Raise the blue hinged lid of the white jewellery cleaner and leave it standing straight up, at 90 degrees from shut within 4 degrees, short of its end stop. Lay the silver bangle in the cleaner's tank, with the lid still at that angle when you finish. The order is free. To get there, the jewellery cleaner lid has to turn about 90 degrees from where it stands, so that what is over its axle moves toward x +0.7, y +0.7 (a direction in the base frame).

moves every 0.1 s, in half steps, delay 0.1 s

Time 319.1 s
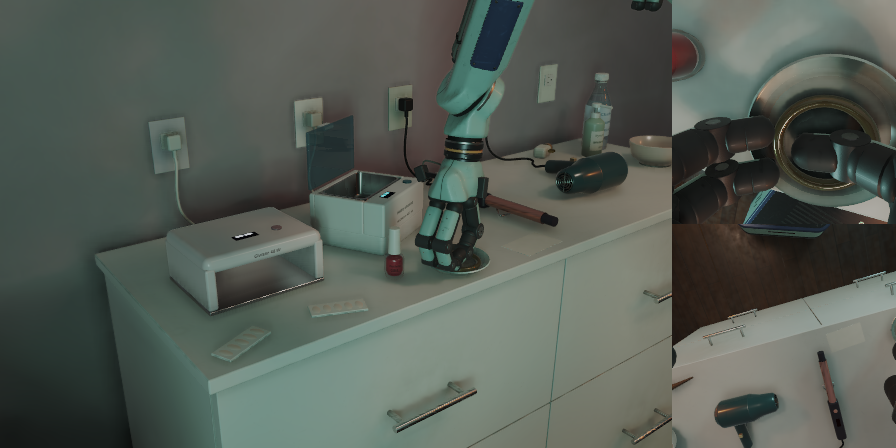C520 R637506508500600500403500476152t500408677i515590678m485590678e709442456 L545608495491599490564514575009t500517659i515485660m485486659e567471447

L498494501500504500500m500497504
L494496502500512500500
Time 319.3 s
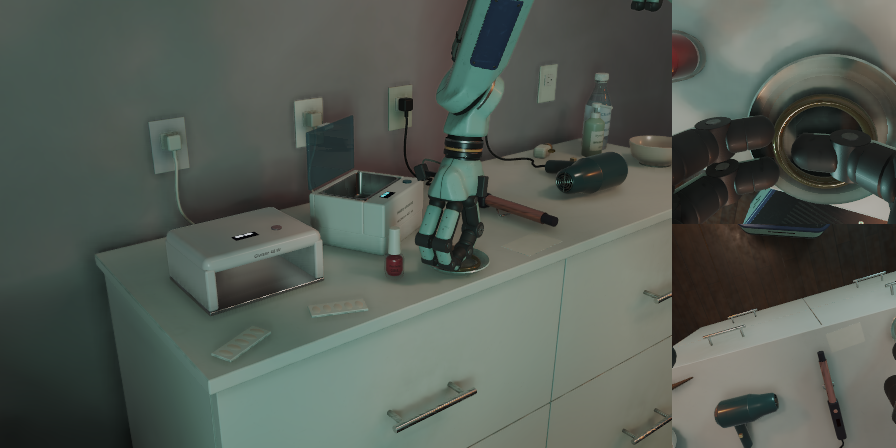C520 R637506509500600500403500476152t500408677i515590678m485590678e709442456 L545607495491599490564514575009t500517659i515485661m485486660e567471447

L493498505500518500500
L493500505500520500500m500499500
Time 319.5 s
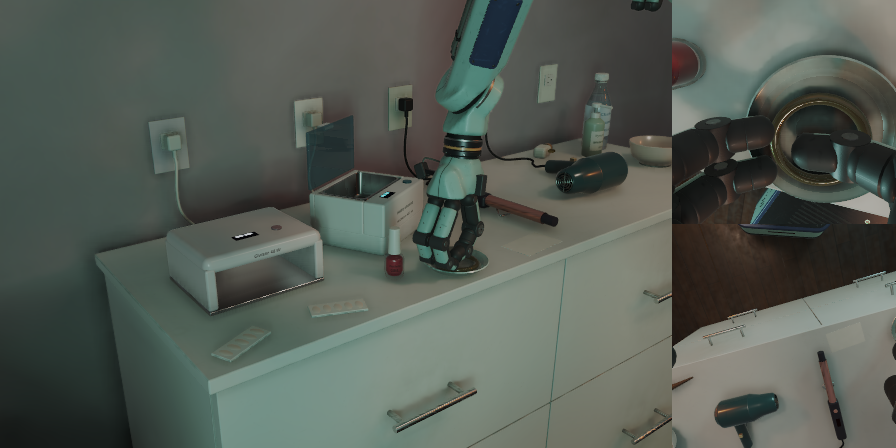C520 R637506509500600500403500477152t500408677i515590678m485590678e709442456 L544607496491599490568514572010t500517659i515485661m485484662e567471446

L496504505500516500500
L501506504i500500499m500500499
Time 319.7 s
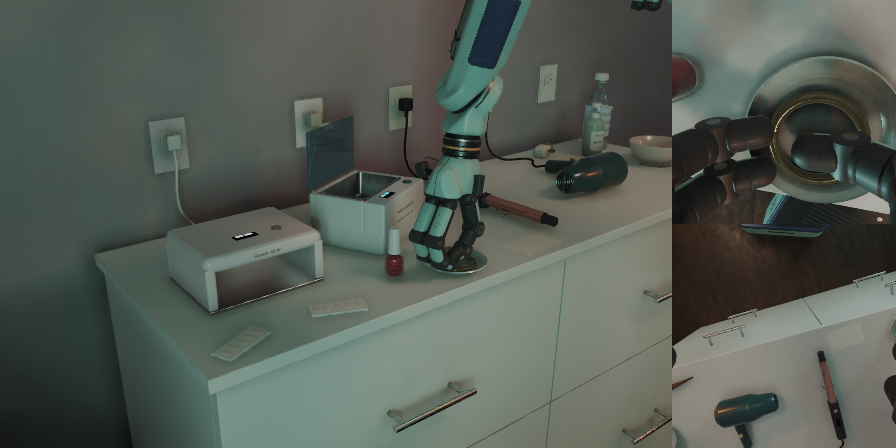C520 R637506509500600500403500476152t500408677i515590678m485590678e709442456 L544607496490599490573514567010t500517659i515485661m485484662e566471446

L503508505
L506508505
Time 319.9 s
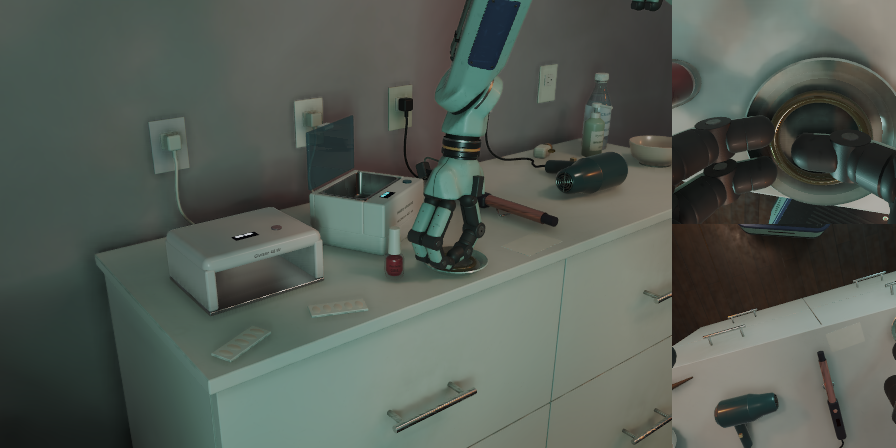C520 R637506508500600500403500476152t500408677i515590678m485590678e709442456 L544607497490599491575514565009t500517659i515485660m485484661e566471446

L506508505m500499501
L506508505
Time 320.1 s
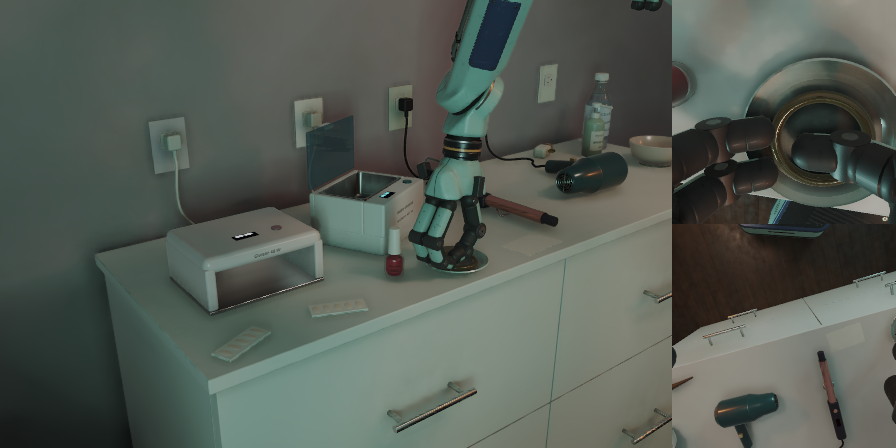C520 R637506508500600500403500476152t500408677i515590678m485590678e709442456 L544607497490599491575514565009t500517659i515485659m485485660e566472447

L505508504i500499502
Li500499502m500498502
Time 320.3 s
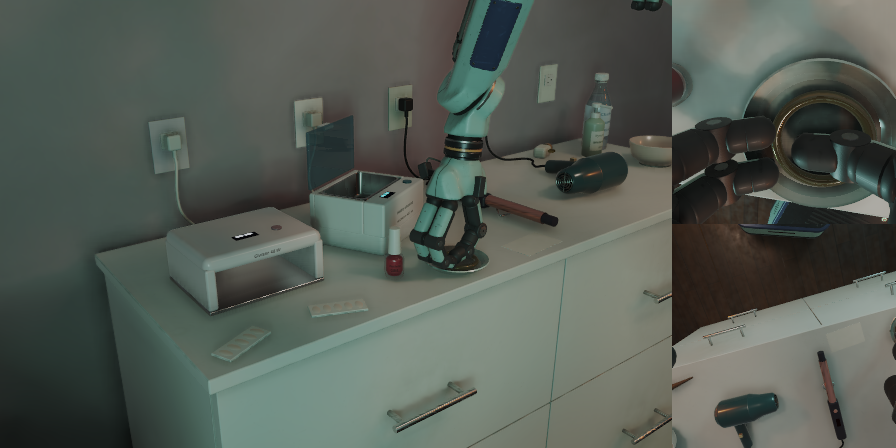C520 R637506508500600500403500476152t500408677i515590678m485590678e709442456 L545608498489599491575514565008t500517659i515485659m485485659e567472447

hold
hold
L499502498498500501500m500497503
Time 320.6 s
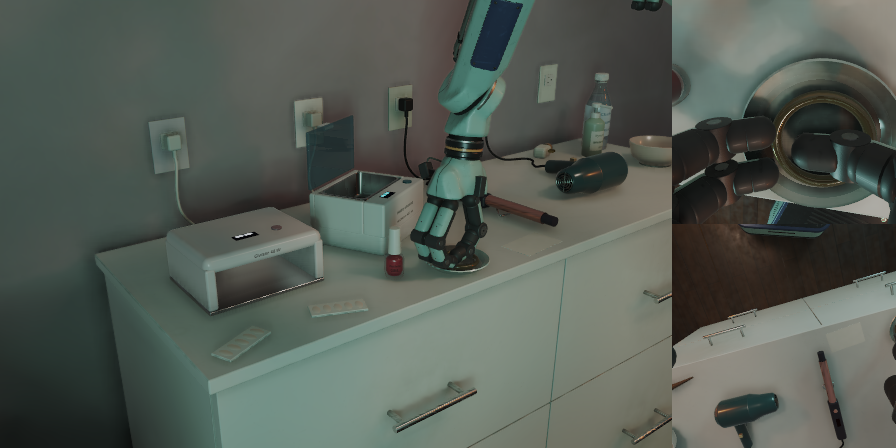C520 R637506508500600500403500476152t500408677i515590678m485590678e709442456 L545608498489599491575514565008t500517659i515486659m485485659e567472448

L497500500497500502500i500498503
L497500500497498502500
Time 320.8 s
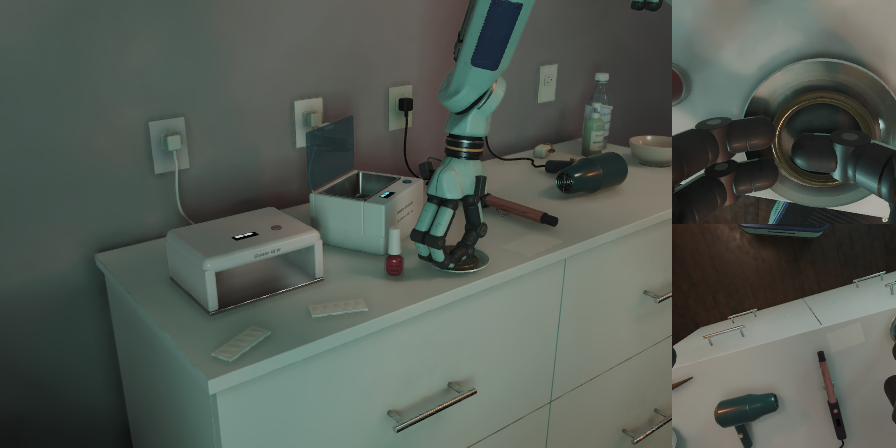C520 R637506509500600500403500476152t500408677i515590678m485590678e709442456 L545607498489599490575515565009t500517659i515485660m485485660e567472448

L497504500497498502500
L497508500
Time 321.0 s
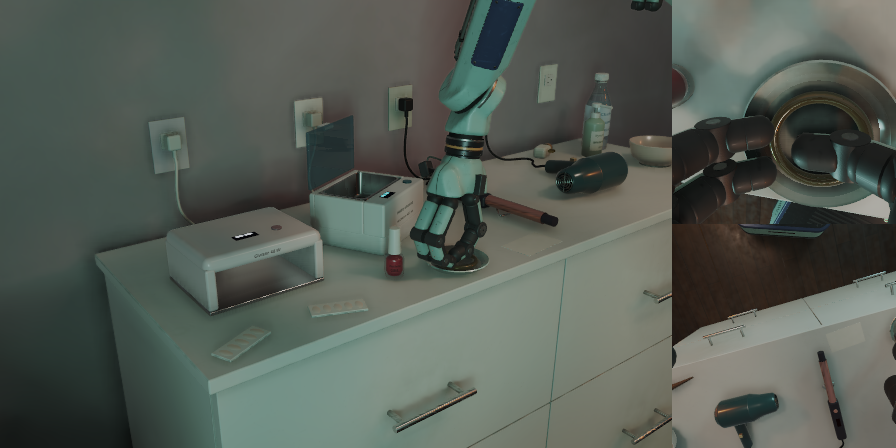C520 R637506509500600500403500477152t500408677i515590678m485590678e709442456 L545607498488599489574516565010t500517659i515484661m485484661e568472448

L499510498
Li500499501m500499501
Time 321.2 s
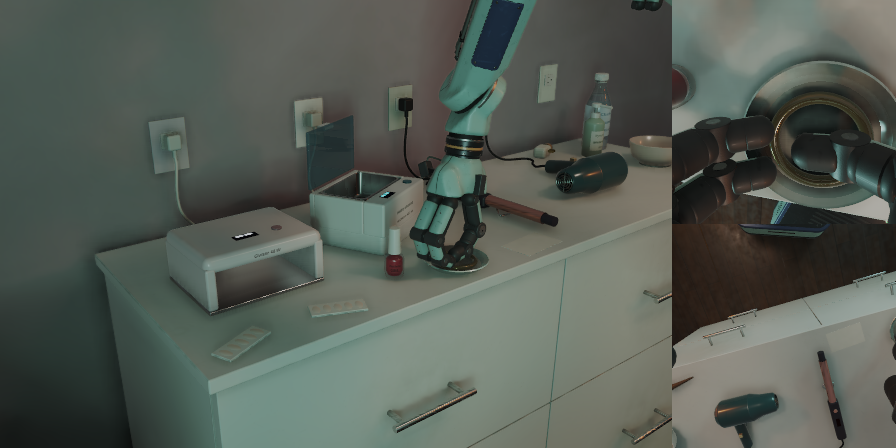C520 R637506508500600500403500476152t500408677i515590678m485590678e709442456 L545607498488599489574517565010t500516659i515485661m485484661e568472449

L502510499
hold
Lt500501500
L499510498500500500500
